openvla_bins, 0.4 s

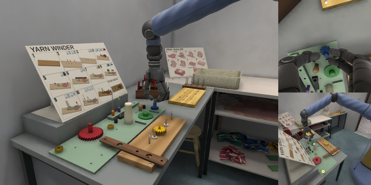R 80 43 959, 2 97 25, 68 17 -71, 22, tips 0 -23 159, 15 21 160, -15 21 160. Base. Camera 373, 0 -96 -29

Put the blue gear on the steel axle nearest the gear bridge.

128 131 129 129 128 128 37 128 128 128 128 128 128 128 128 128 128 128 128
